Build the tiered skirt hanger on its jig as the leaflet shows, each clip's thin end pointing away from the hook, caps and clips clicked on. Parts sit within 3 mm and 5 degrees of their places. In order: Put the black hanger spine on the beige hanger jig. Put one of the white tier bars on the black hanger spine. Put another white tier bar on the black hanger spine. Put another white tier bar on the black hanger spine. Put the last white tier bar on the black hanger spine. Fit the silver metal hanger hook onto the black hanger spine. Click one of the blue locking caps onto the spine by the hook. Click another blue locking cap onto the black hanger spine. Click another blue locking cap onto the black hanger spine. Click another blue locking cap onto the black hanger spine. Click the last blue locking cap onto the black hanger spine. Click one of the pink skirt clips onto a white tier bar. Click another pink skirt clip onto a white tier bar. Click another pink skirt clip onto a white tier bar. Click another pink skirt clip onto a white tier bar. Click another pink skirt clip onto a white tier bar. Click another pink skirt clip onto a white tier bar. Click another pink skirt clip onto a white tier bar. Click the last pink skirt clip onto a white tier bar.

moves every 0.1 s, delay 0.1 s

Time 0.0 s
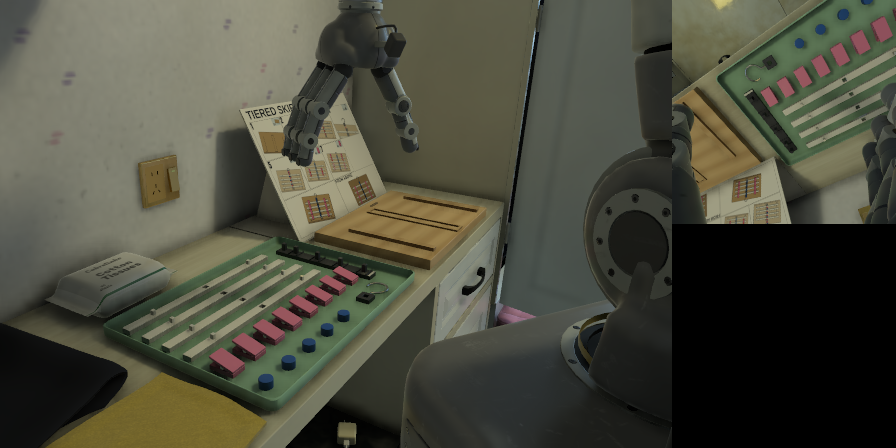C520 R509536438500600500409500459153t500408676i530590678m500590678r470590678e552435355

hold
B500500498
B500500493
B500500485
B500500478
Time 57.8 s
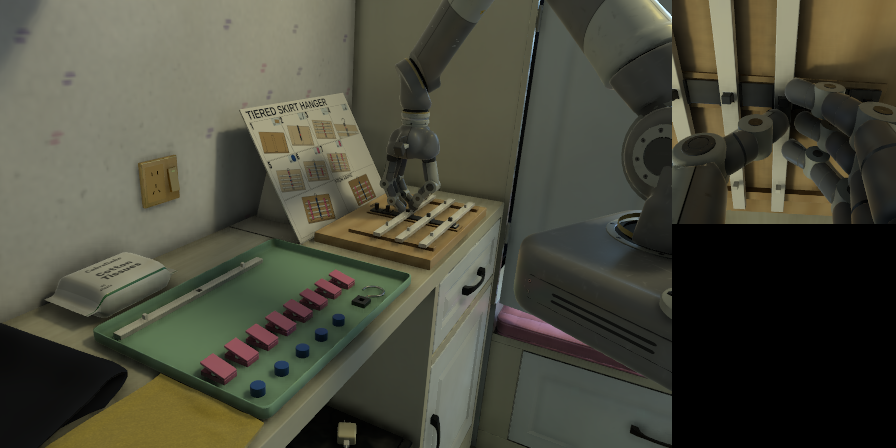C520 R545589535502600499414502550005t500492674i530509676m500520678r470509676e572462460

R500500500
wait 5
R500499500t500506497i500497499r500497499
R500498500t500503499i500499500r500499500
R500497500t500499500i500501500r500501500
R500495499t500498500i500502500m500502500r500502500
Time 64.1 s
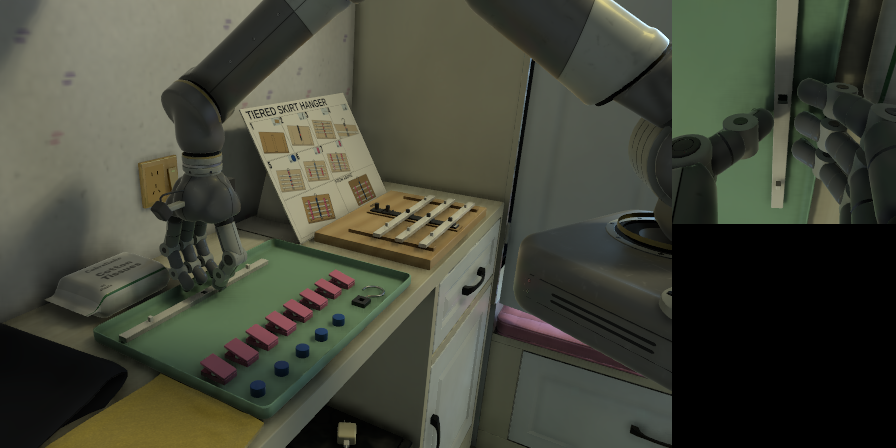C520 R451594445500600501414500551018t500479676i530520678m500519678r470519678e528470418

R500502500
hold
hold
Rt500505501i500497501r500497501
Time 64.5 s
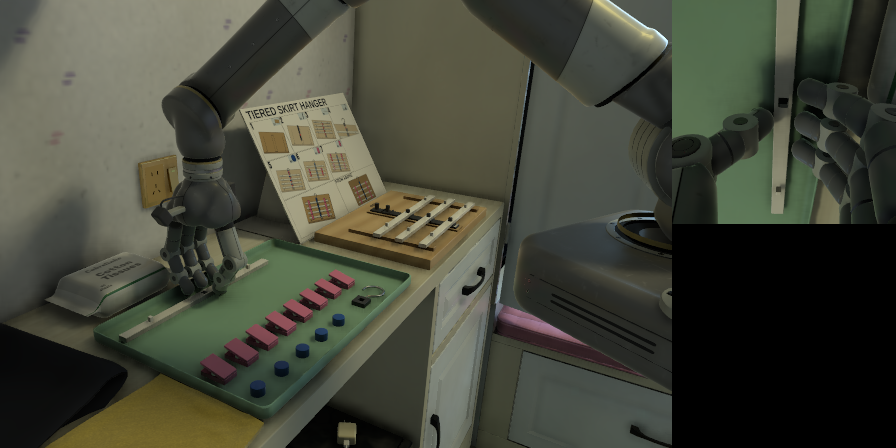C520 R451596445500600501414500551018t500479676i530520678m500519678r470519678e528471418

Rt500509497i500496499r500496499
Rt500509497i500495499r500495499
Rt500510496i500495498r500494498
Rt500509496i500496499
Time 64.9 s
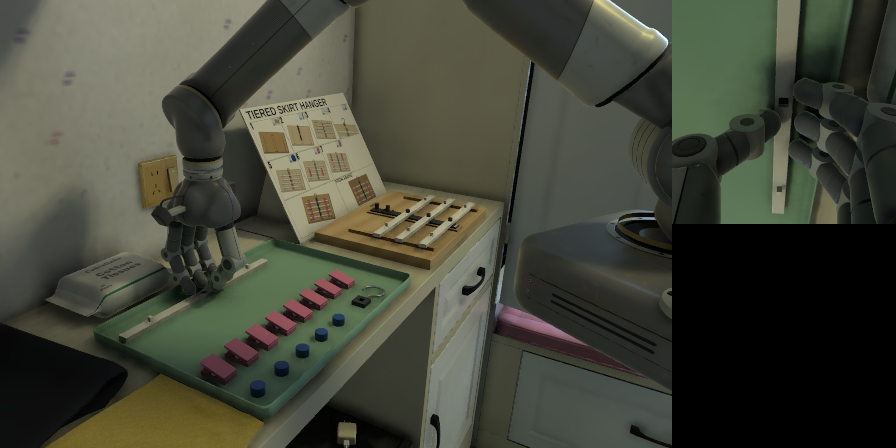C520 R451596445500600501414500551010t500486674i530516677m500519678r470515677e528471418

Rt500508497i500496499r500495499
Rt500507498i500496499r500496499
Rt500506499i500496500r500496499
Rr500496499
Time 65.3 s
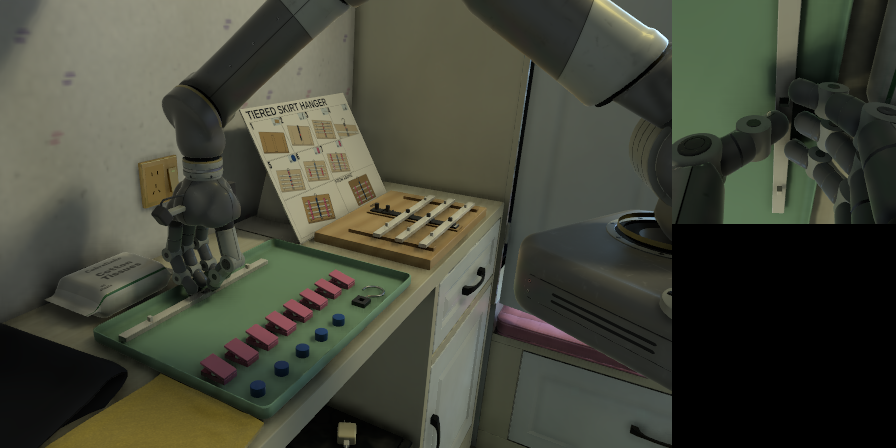C520 R451595445500600501414499551004t500492672i530512676m500519678r470512677e528470418

Rr500496499
Ri500496500r500496499
Ri500496499r500495499
R500501500i500495498r500495498
R500499500
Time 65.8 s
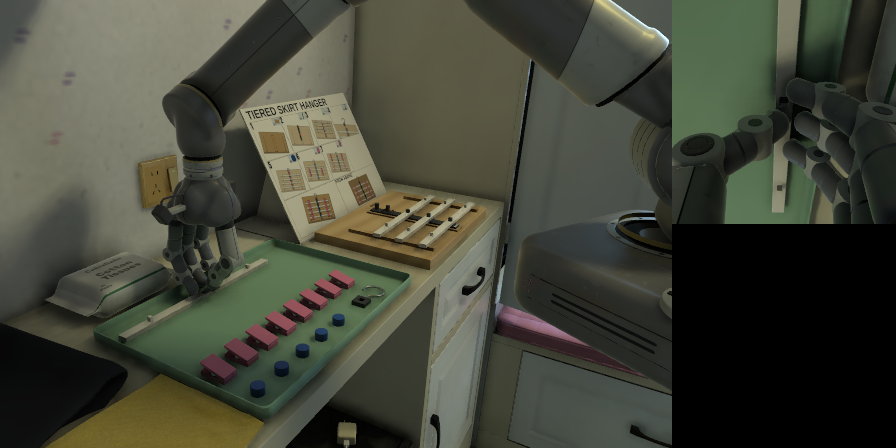C520 R451595445499600500414499551004t500492673i530510677m500519678r470510677e528470418

R500494500
R501483502
R505474505r500494497
R515471516i500495498
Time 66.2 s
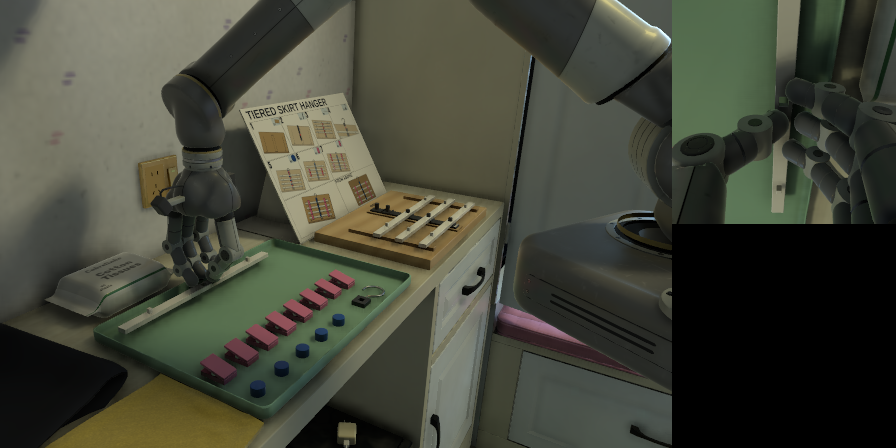C520 R451590446500600501414499551005t500492673i530510677m500519678r470510677e529469418

R524473528
R531482536499500499500r500494497
R535492539
R535498540
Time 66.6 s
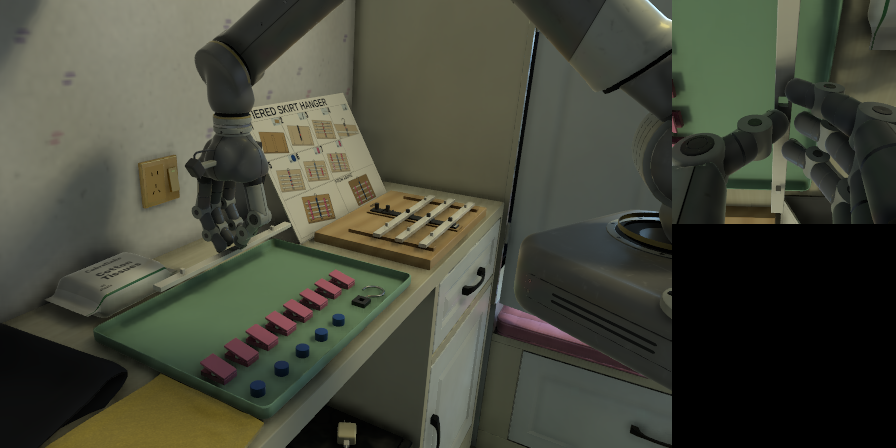C520 R465580461500600500414500551005t500491673i530510677m500519678r470509676e540459423

R535499540
R536500541
R535500541
R535499541500500499500
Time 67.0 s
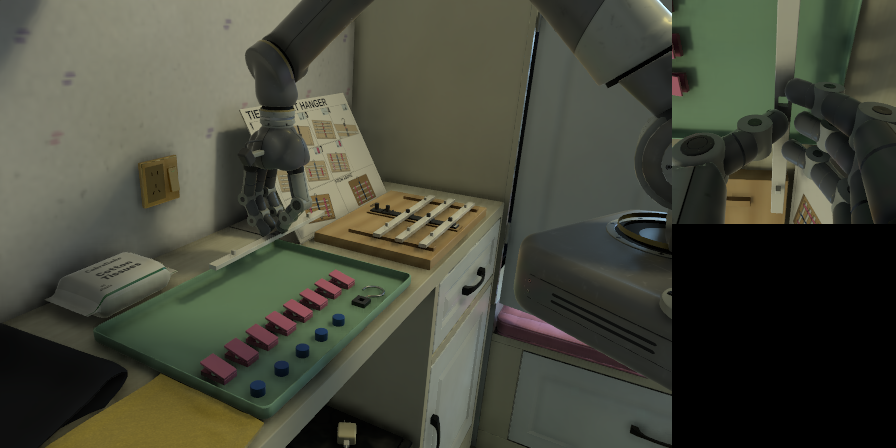C520 R479580477500600500414500551005t500491674i530509677m500519678r470509676e546457429

R536500540
R536500540
R535500540
R535500540
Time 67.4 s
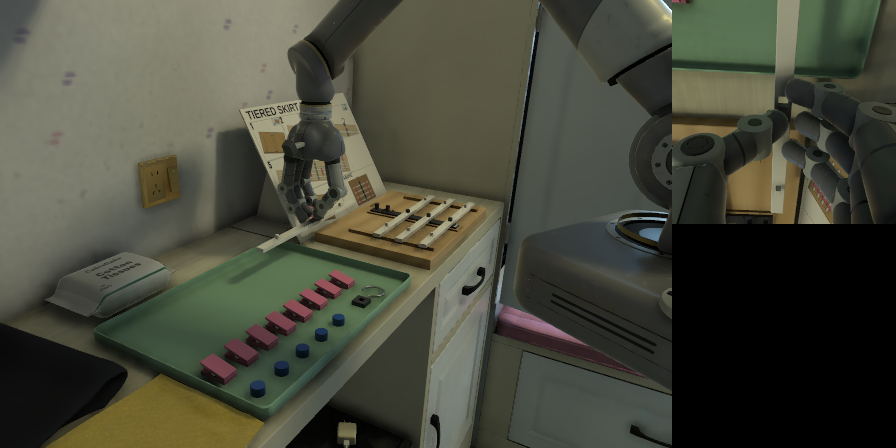C520 R494580495501600500414501551005t500491674i530509677m500519678r470509676e552456437

R535500540500500499500
R535500541
R535500541
R536500540
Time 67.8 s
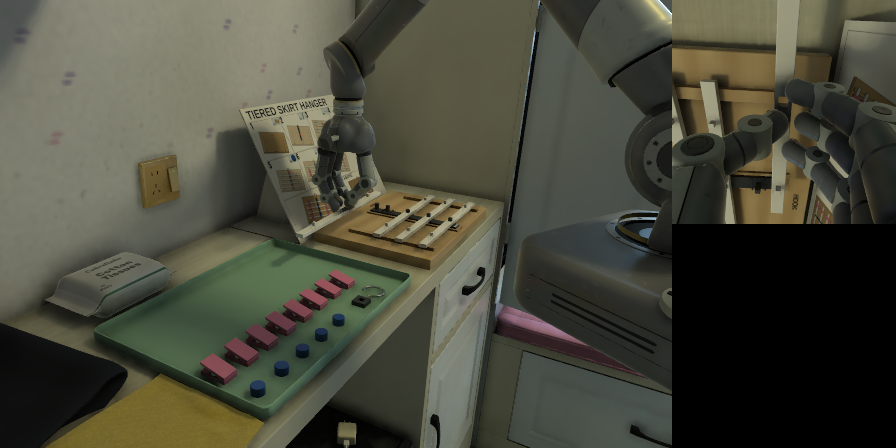C520 R512580516501600499414502551005t500491674i530509677m500519678r470509676e560459448

R536500540
R535500540
R534501539
R529502533
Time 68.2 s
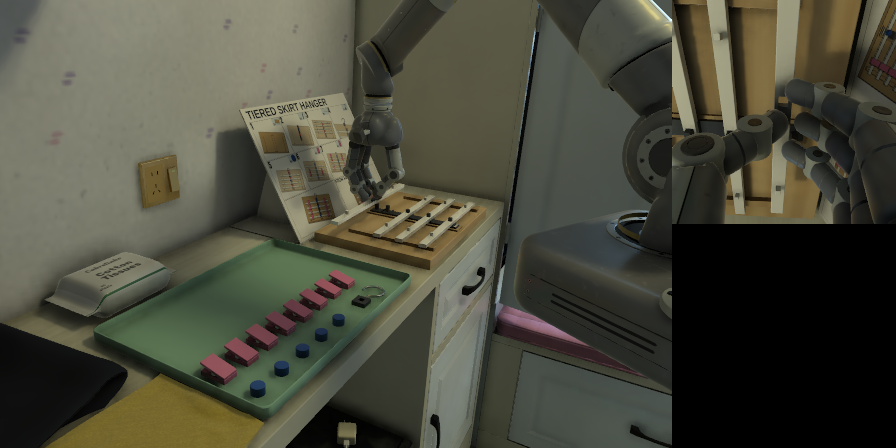C520 R528581534501600499414502551005t500491674i530509677m500519678r470509676e566463457

R522504525
R513506515500500499500
R505508506
R501506502
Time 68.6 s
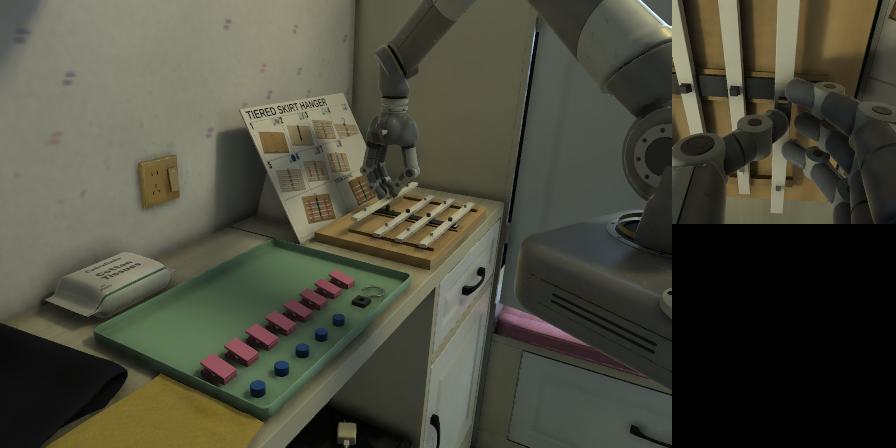C520 R534583541502600499414502551005t500491674i530509677m500519678r470509676e568466462

hold
hold
hold
hold
R500501499500500502500
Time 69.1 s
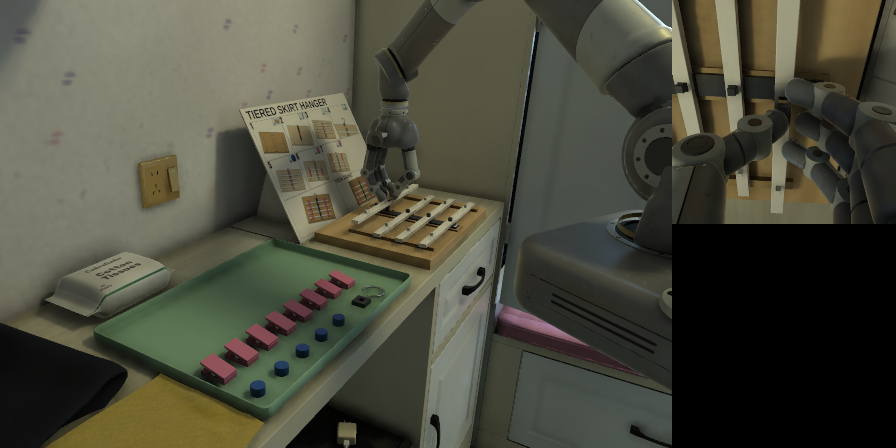C520 R534584541502600499414502551005t500491674i530509677m500519678r470509676e568467462

R501502499
R501502499500499501500
R500502499
R500502500
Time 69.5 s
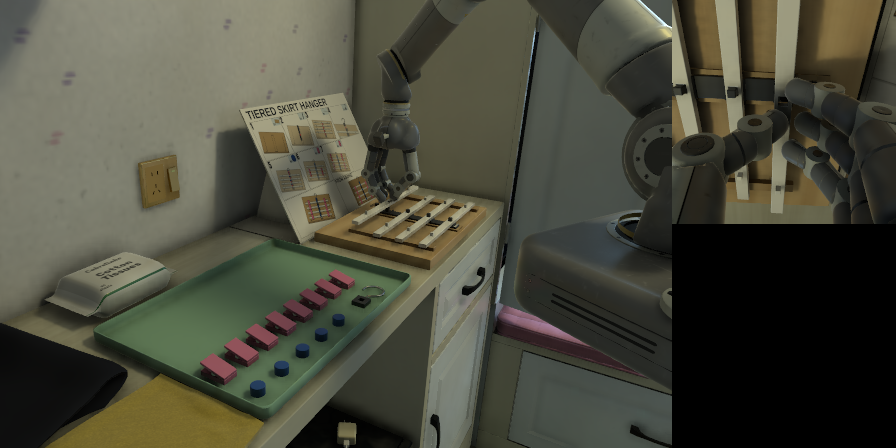C520 R534585541500600499413501550005t500491674i530509677m500519678r470509676e569467463

R500502500
R500503500
R500505500
R500506500
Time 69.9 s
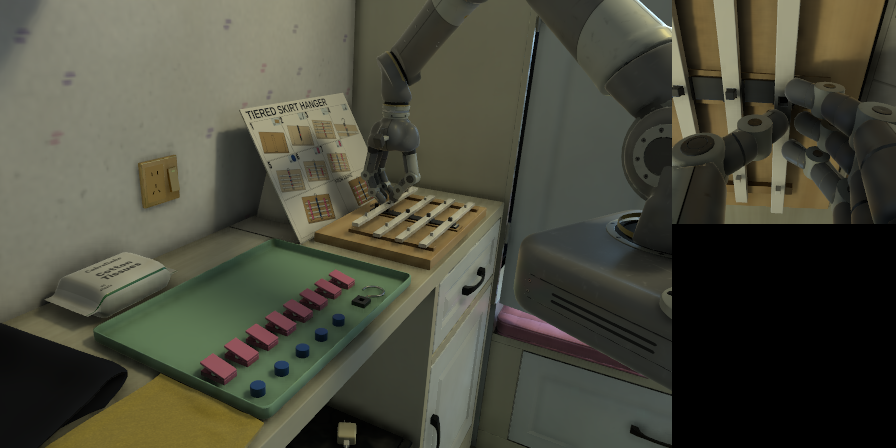C520 R535586541500600499413501550005t500491674i530509677m500519678r470509676e569467463

R500505500
R500505500
R500505500
hold
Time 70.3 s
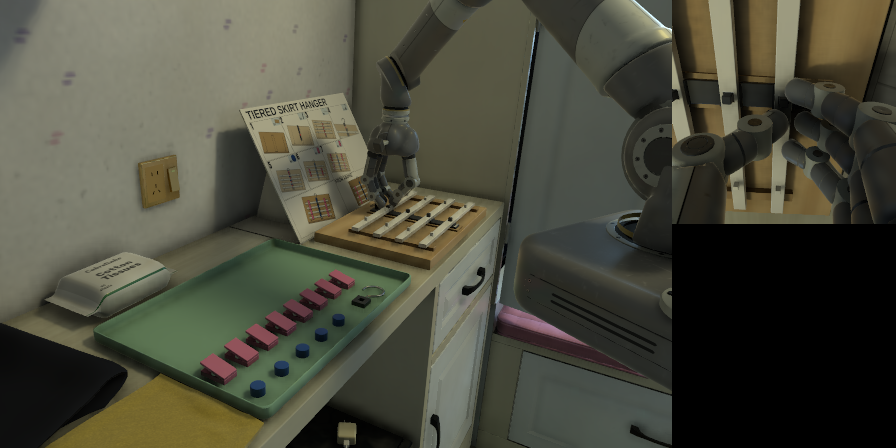C520 R534589541500600499414501550005t500491674i530509677m500519678r470509676e568469464

R500500500
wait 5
R500499500t500505498i500497499r500497499
Rt500502499i500499500r500499500
R500497500t500499500i500501500m500501500r500501500
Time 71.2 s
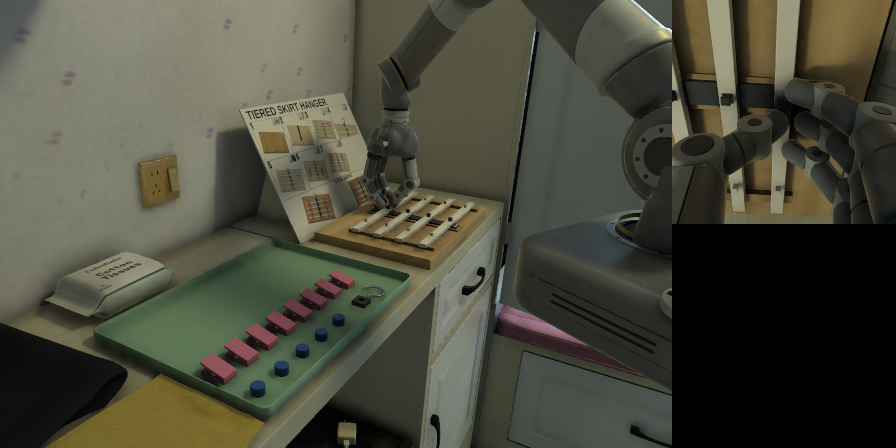C520 R534589541500600499414501550005t500491674i530509677m500519678r470509676e568469464

R500493500t500497500i500502500m500503500r500502500
R500482500t500496500i500504500m500504500r500504500
R500474500t500488501i500510501m500508500r500510501
R500482499t500485502i500513501m500509500r500513501
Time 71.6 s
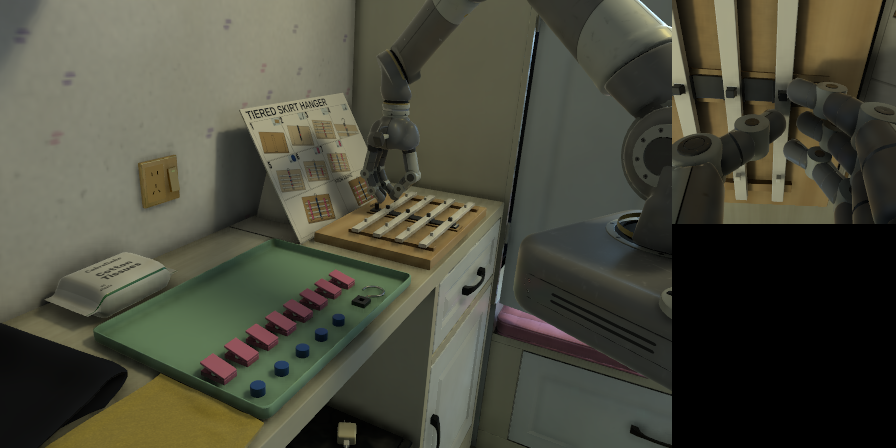C520 R534581541500600499413500550013t500487674i530513677m500523678r470513676e569466462

Rt500486502i500512501m500505500r500511501
R500501500t500490501m500499500r500507501
Rr500504501
Rt500497501i500502500m500498500r500503501
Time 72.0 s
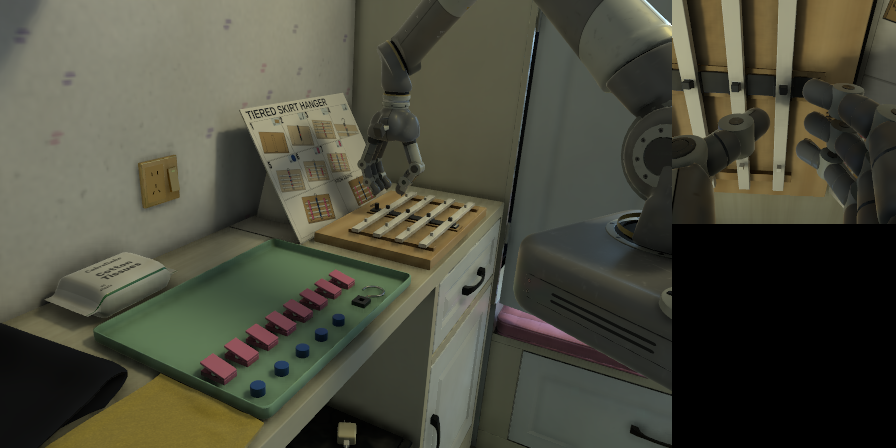C520 R534580541500600499414501550030t500474675i530525678m500527678r470524678e569465461

Rt500489504i500514503m500508503r500515503
Rt500469507i500547504m500530506r500547504
Rt500449504i500579491m500551503r500579491
Rt500444497i500582477m500553497r500582477
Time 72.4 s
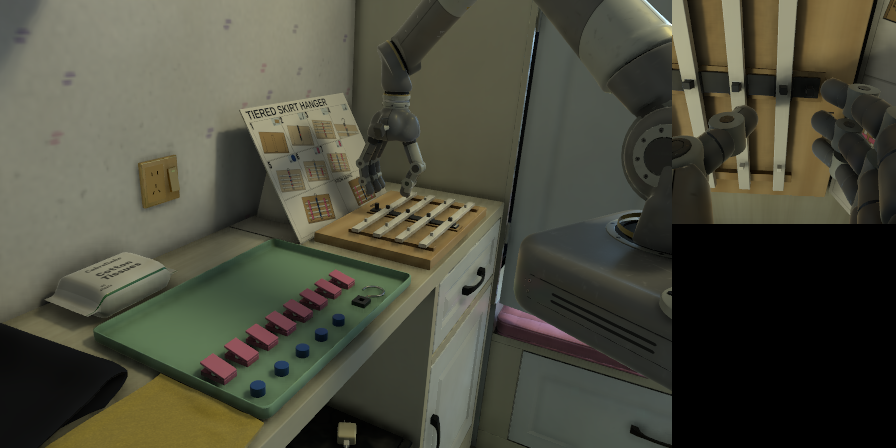C520 R534580541500600499414501550062t500458681i530552683m500543683r470552683e569465461

Rt500461495i500556476m500538494
Rt500479495i500524486
Rt500488496i500511492r500511492
Rr500504497
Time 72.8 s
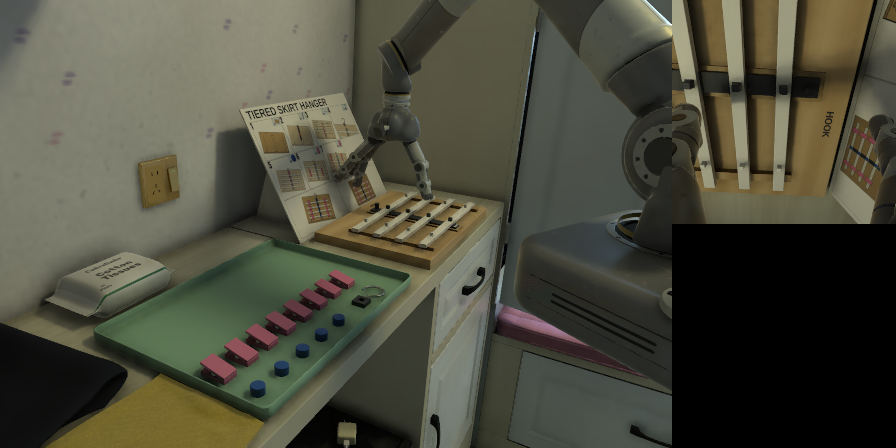C520 R534580541500600499414501550153t500411678i530621660m500589679r470622659e569465461

R500500498t500500498m500497499r500503498
R498500489t500511499m500489500
R495500477m500489500
R492499463t500510499m500489500
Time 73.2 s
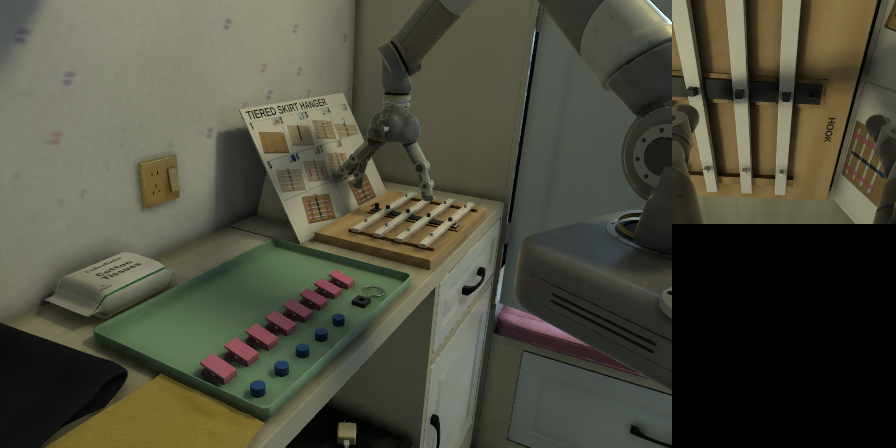C520 R534580538500600499414501550144t500415677i530625657m500582679r470625657e569464460

R491500454t500508499m500489499
R490500450500501500500t500507500m500489500
R489500450t500507500m500489500
R489500450t500507500m500488500
